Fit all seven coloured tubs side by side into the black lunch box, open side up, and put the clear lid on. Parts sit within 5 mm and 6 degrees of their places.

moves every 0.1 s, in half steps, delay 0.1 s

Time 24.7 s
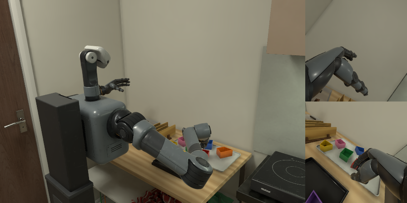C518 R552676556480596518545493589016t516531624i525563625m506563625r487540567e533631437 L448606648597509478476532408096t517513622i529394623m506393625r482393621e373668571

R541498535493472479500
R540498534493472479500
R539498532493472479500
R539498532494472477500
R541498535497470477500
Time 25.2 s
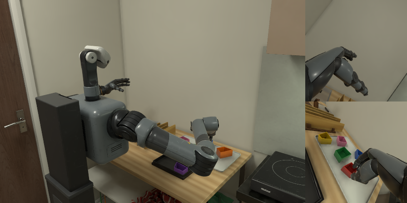C518 R564676565496600507518494598016t516531624i525563625m506563625r487540567e540629451 L448606649597509478476532408096t517513622i529394624m506393625r482393621e373668571

R541498535497470477500
R546500536500472477500
R550500538500472477500
R556502543503470477500
R558506546503470477500
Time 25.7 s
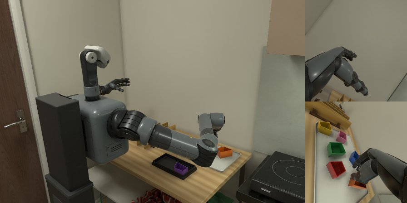C518 R576676575515599506489496599016t516531624i525563625m506563625r487540567e544628464 L448606648597509478476532408096t517513622i529394623m506393625r482393621e373668571

R556518543503474480500
R547526538503480483500
R529530522504486487500
R510526507503492491500
R503516497501496496500
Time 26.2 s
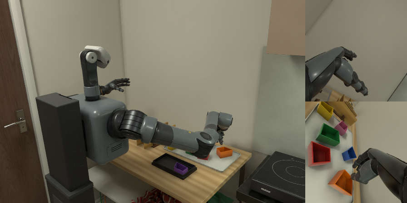C518 R590681586529595513467497594016t516531624i525563625m506563625r487540567e543629480 L448606649597509478476532408096t517513622i529394623m506393625r482393621e373668571

hold
hold
hold
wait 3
R497506500
R497514500
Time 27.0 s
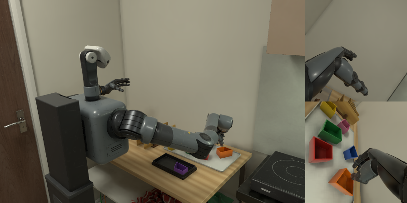C518 R590683586530594514466497594016t516531624i525563625m506563625r487540567e543630480 L448606648597509477476532408096t517513622i529394623m506393625r482393621e373668571

R496524499
R497532497
R499534499
R501528499t500504500i500496500m500497500
R500520500t500506500i499494500m500495500
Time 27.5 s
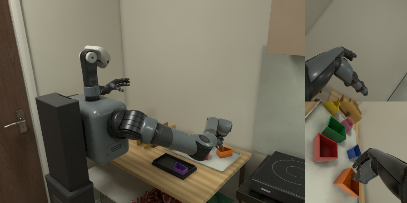C518 R590690586530594514466497594016t516531624i525563625m506562625r487540567e542633481 L448606649597509477476532408096t517513622i529394623m506393625r482393621e373668571

R499514499t500506500i499494500m500495500
Rt500506500i499494500m500495500
Rt500506500i499494500m500495500
Rt500505500i499494500m500495500
R501500501t501508497i500495498m500497498r500500499
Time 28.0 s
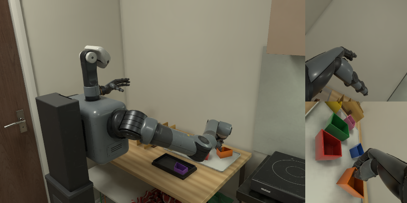C518 R589692585530594514466497594001t516538624i524556626m506555625r487540567e541633481 L448606649597509477476532408096t517513622i529394623m506393625r482393621e373668571

Rt503522490i499489494m500492494r500500498
Rt505534482i499483491m500486491r500500497
Rt506535481i498481491m500485491r500500497
Rm500484491r500500497
Ri498480491r500500497
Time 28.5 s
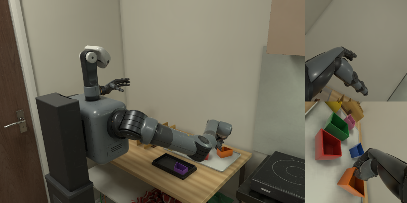C518 R590693586530594514466497594000t516541623i524554625m506554624r487540564e541633481 L448606649597509477476532408096t517513622i529394623m506393625r482393621e373668571

Rr500500497
R500496500r500500497
R499484499
R499466499500502500500r500501498
R496438499500504500500e514474483
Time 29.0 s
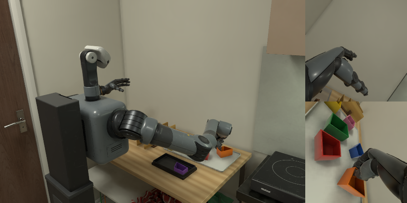C518 R589691586530594514466497594000t516541623i524554625m506554624r487540559e541633481 L448606649597509477476532408096t517513622i529394623m506393625r482393621e373668571

R487418496500508500500
R457426483499516499500r500501498
R423448473499524499500
R405470466500530500500
R402484466500536500500
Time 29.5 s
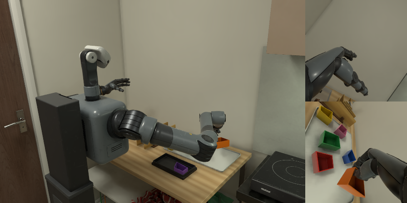C518 R578673581533594509480497598000t516541623i524554625m506554624r487542557e544628466 L448606649597509477476532408096t517513622i529394623m506393625r482393621e373668571

R409496470499538501500
R418500473500538500500
R422502474500538500500
R425502474500538500500
R426502475499538501500
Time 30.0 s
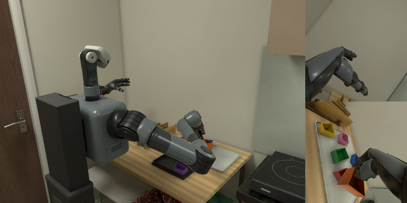C518 R557672573534594499512497599000t516541623i524554625m506554624r487542556e540635459 L448606649597509477476532408096t517513622i529394623m506393625r482393621e373668571

R425502474497538500500
R420502473499540499500
R416504471499540499500
R408506468497538500500
R402508466497534500500
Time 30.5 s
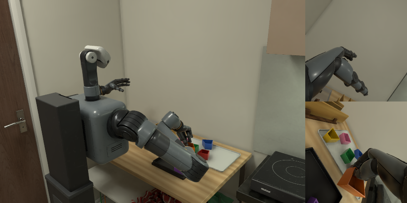C518 R534672564531594487549496587000t516541623i524554625m506554624r487542556e532648465 L448606649597509477476532408096t517513622i529394624m506393625r482393621e373668571

R409516467497530500500
R425528471497524500500
R455534484497516500500
R483532495497508500500e490510507
R497520500497504500500e499500504
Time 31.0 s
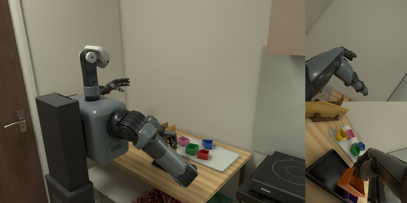C518 R516677557527594481567496574000t516541623i524554625m506554624r487542556e525656469 L448606649597509477476532408096t517513622i529394623m506393625r482393621e373668571

Rt507533482i498480490m500485492r500501500
hold
hold
hold
hold
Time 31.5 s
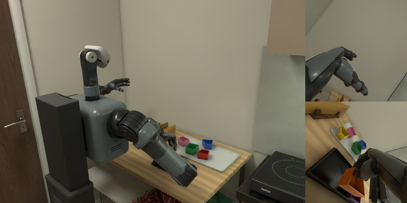C518 R516679557527594479568497573000t516541623i524554625m506554624r486543556e525656470 L448606649597509477476532408096t517513622i529394623m506393625r482393621e373668570

hold
R499502499500502500500
R500506497501506499500
R500510497503508497500
R500512497503506500500
R500512497
R501510499
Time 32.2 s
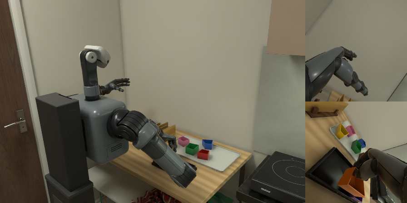C518 R515681557526594480571495570000t516541623i524554625m506554624r486543556e523657469 L448606649597509477476532408096t517513622i529394623m506393625r482393621e373668570

R501510499
R501512499
R501512499
R501512499
R503510500
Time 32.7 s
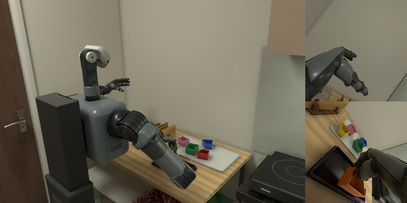C518 R516684556526594480571495570000t516541623i524554625m506554624r486543556e523657468 L448606649597509477476532408096t517513622i529394623m506393625r482393621e373668570

R503510500
R500512500
R499512499
R499510499
R500510497
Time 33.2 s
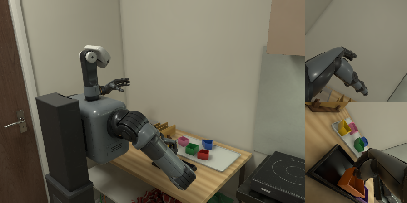C518 R516687556526594480571495570000t516541623i524554625m506554624r486543556e523657467 L448606649597509477476532408096t517513622i529394623m506393625r482393621e373668570

R500512497
R500512497
R501510496
R501510496
R500510497
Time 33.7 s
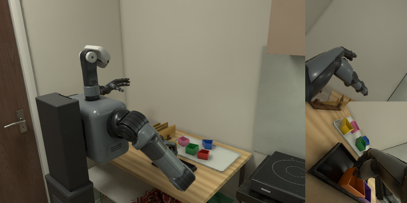C518 R516690556526594480571495570000t516541623i524554625m506554624r486543556e522658465 L448606649597509477476532408096t517513622i529394623m506393625r482393621e373668570

R499508499
R499508499
R500506500
R500504500
hold
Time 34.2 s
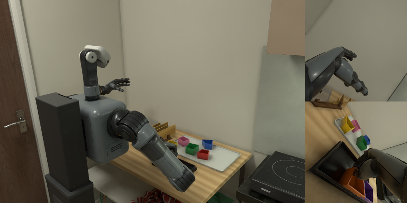C518 R516692555526594480571495570000t516541623i524554625m506554624r486543556e522658465 L448606649597509477476532408096t517513622i529394623m506393625r482393621e373668570

hold
R500500500
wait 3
Rt506528486i499483492m500488494
R500502500t502511496i499493497m500495498
R500504500t500499500i500501500m500501500
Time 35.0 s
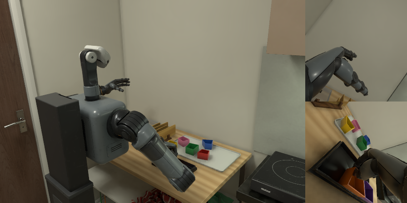C518 R516692556526594480571495570000t516541623i524554625m506554624r486543556e522658465 L448606649597509477476532408096t517513622i529394623m506393625r482393621e373668570

Rt500499500i500501500m500501500
R500504497t500499500i500502500m500502500
Rt500499500i500502500m500502500
Rt500495500i500505500m500505500r500500501
R500500500t501492500i501508500m500508500r500499505
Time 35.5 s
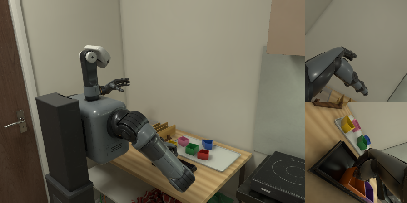C518 R516693555526594480571496570003t516538623i524557625m506557624r486543556e522658464 L448606649597509477476532408096t517513622i529394623m506393625r482393621e373668570

Ri501506500m500506500r500499505
Ri500503500m500502500r500499505
Rr500499505
Rr500499504
Rr500499503
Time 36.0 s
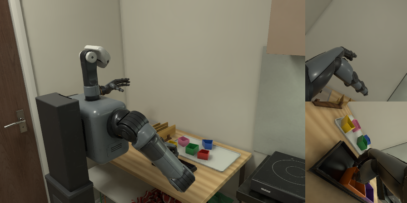C518 R516693555526594480571496570016t517531623i525564625m506563624r487541563e522658465 L448606649597509477476532408096t517513622i529394624m506393625r482393621e373668570

R500498500
R500496500r500500501
R500486500
R501472501
R507450510500498500500
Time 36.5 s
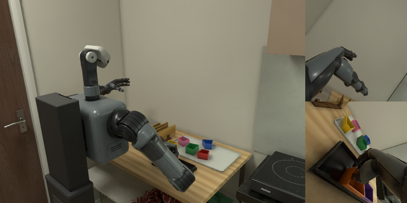C518 R516691555526594480571495570016t517531623i525564625m506563624r487540566e522658465 L448606649597509477476532408096t517513622i529394623m506393625r482393621e373668570

R517434522501496501500
R537440545503490503500
R556460566504486504500e529474534
R567476577504482507500e530470532
R570486580506480508500e526472528
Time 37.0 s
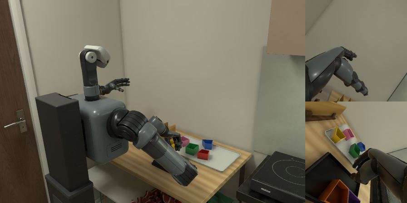C518 R524678565526595483566495575016t517531623i525564625m506563624r487540567e526654471 L448606648597509478476532408096t517513622i529394623m506393625r482393621e373668570

R572494578509478508500e523474525
R573498580509478508500
R573500580507478510500
R570504580506480508500
R563516570506484506500
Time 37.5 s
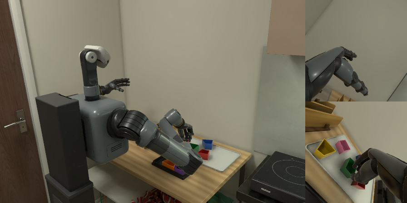C518 R542676587520598492551497586016t517531623i525564625m506563624r487540567e532647481 L448606648597509478476532408096t517513622i529394623m506393625r482393621e373668570

R552526556504488504500
R531530534
R511530511504496501500
R501520501
hold
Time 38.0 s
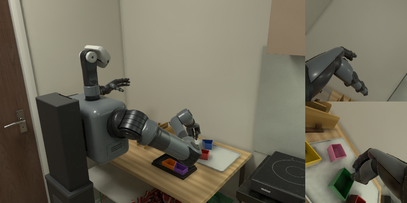C518 R553682600517598496542496591016t517531623i525564625m506563624r487540567e532645489 L448606649597509478476532408096t517513622i529394623m506393625r482393621e373668570

hold
hold
hold
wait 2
R500506500
R500512500
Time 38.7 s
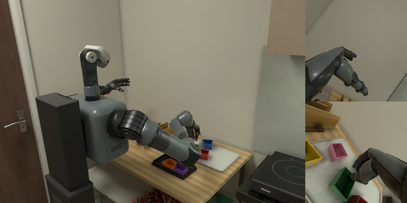C518 R553683599517598497542495591016t517531623i525564625m506563624r487540567e532645488 L448606648597509477476532408096t517513622i529394623m506393625r482393621e373668570

R499522501
R500528500
R500526500
R500522500t500502500i500496499m500498500
R499516499t500505500i499494499m500496500
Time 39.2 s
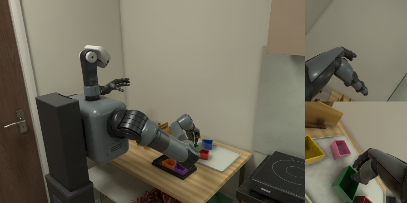C518 R553689600517598497542496591016t517531623i525564625m506563624r487540567e531647488 L448606649597509477476532408096t517513622i529394623m506393625r482393621e373668570

R499510499m500496500
R500504500t500504500i500496500m500496500
Rt500504500i500497500m500496500
Rt500504500i500496500m500496500
Rt500504500i500496500m500495500
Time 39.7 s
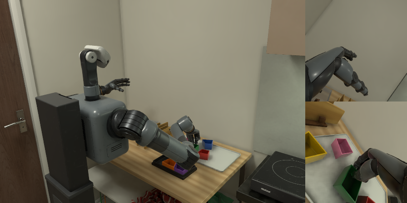C518 R553691600517598497542495591003t517537624i524556624m506556624r487540567e530648488 L448606649597509477476532408096t517513622i529394623m506393625r482393621e373668570

Ri500498500m500495500
Rt501507498i500498499m500498499
Rt503521491i499491496m500493495r500500498
Rt505532483i499485493m500487491r500500497
Rt505533482i499483492m500485491
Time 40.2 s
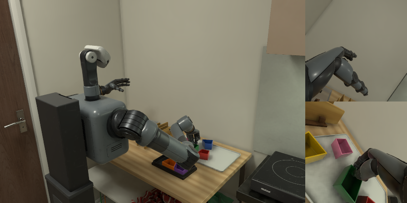C518 R553691600517598497542495591000t517541623i524555624m506554624r487540565e530648488 L448606649597509477476532408096t517513622i529394623m506393625r482393621e373668570

Ri499482491m500484491r500500497
R500498500r500500497
R500484500r500500497e508490500
R500464500r500500497
R496438499499496501500
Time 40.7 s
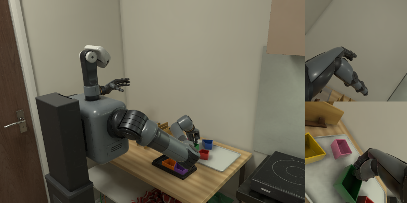C518 R553689600517598497542495591000t517541623i524555624m506553624r487540561e531647488 L448606649597509477476532408096t517513622i529394623m506393625r482393621e373668570

R489420494499490501500r500501497
R463426481500478500500
R440446464500468500500
R432468458499462501500r500501499
R436482463499460501500
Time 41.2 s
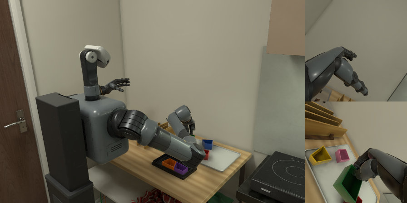C518 R544672594518598500525495597000t517541623i524555624m506553624r487542557e535643483 L448606649597509477476532408096t517513622i529394623m506393625r482393621e373668570

R440492467499460501500e512488459
R446498469500462503500e511486460
R450500471500462503500
R450500471499462501500
R452500472499462501500
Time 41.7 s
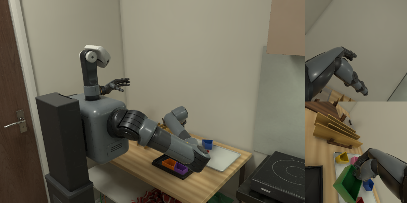C518 R529670586516599507489495599000t517541623i524555624m506553624r486542557e538640472 L448606649597509477476532408096t517513622i529394623m506393625r482393621e373668570

R453502474499462501500
R453500474500460500500
R453500474501460501500
R450500471500462503500
R447500468499462501500
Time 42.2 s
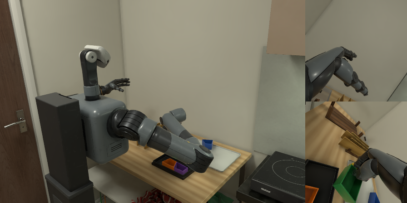C518 R514671578512598512451495587000t517541623i524555624m506553624r486542557e540636465 L448606649597509477476532408096t517513622i529394623m506393625r482393621e373668570

R442502465499462501500
R436506463499464501500
R436514463499466501500
R443524467499470501500
R464530479500478500500
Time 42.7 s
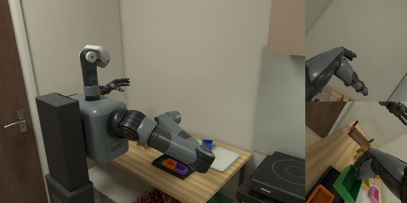C518 R499673569508598515427495569000t517541623i524555624m506553624r486542557e540634462 L448606649597509477476532408096t517513622i529394623m506393625r482393621e373668570

R486528492500486500500
R499518499
hold
hold
hold
hold
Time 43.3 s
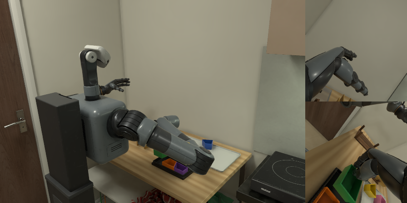C518 R496678567507599516422495562000t517541623i524555624m506553624r486542557e539636461 L448606649597509477476532408096t517513622i529394623m506393625r482393621e373668570

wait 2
R499502499
R499506499499498501500
R499510499497496503500
R499512499
R499512499499496501500
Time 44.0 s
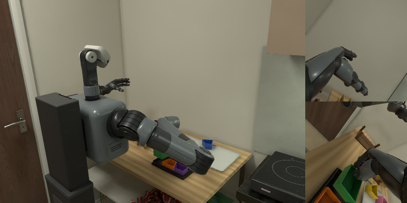C518 R496679567505599515421495561000t517541623i524555624m506553624r486542557e539636461 L448606649597509477476532408096t517513622i529394623m506393625r482393621e373668570

R499510499
R499510499
R501512499i498481491m500485491
R501512499
R501512499
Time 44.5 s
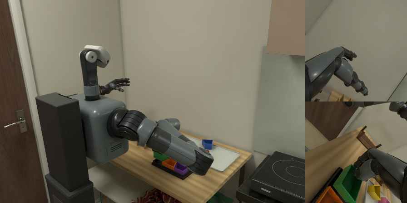C518 R496682567504599514420495560000t517541623i524555624m506553624r486542557e539637461 L448606649597509477476532408096t517513622i529394623m506393625r482393621e373668570

R501510496
R503510497
R501510499
R501512499
R501512499
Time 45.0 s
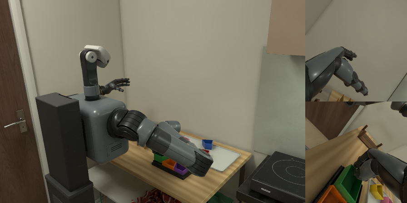C518 R496686566504599514420495560000t517541623i524555624m506553624r486542557e538638461 L448606649597509477476532408096t517513622i529394623m506393625r482393621e373668570

R500510500
R499510499
R497512497
R497512497
R497510497
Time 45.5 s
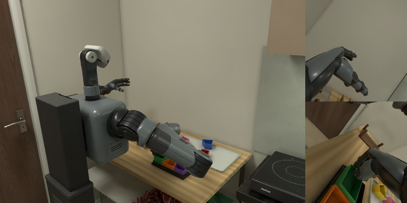C518 R496688566504599514420495560000t517541623i524555624m506553624r486542557e537639460 L448606649597509477476532408096t517513622i529394623m506393625r482393621e373668570

R497510497
R497510500
R497510500
R499508499
R499506499
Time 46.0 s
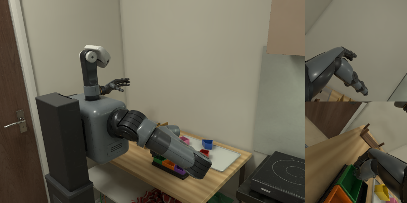C518 R495691565504599515420495560000t517541623i524555624m506553624r486542557e537640460 L448606649597509477476532408096t517513622i529394623m506393625r482393621e373668570

R499506499
hold
R500500500
hold
hold
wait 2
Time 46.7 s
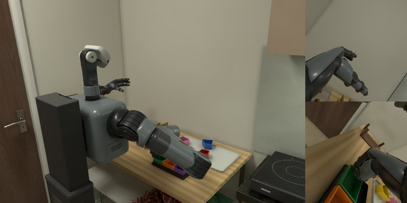C518 R495691566504599515420495560000t517541623i524555624m506553624r486542557e537640460 L448606649597509477476532408096t517513622i529394623m506393625r482393621e373668570

hold
Rt503523490i499486494m500489495
Rt501507498i500496499m500497499
Rt500499500i500501500m500501500
R501500499t500499500i500501500
Rt500499499i500502499m500502499
Rt500499500i500502500m500502500
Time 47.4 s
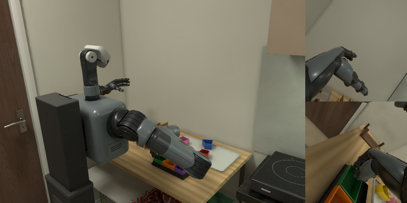C518 R495691565504599515420495560001t517539623i524557624m506555624r486542557e537640460 L448606649597509477476532408096t517513622i529394623m506393625r482393621e373668570

Rt500493500i501506500m500507500r500499502
Rt500492500i501507500r500499505
Rt500494500i500504500r500499505
Rm500502501r500499506
Rr500499505
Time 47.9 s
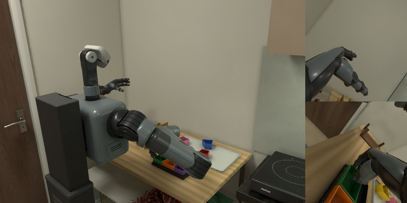C518 R495691565504599514420495560015t517531623i525563624m506562624r487541563e537640460 L448606649597509477476532408096t517513622i529394623m506393625r482393621e373668570

hold
Rr500500502
hold
R500494500
R499482501
R500468503
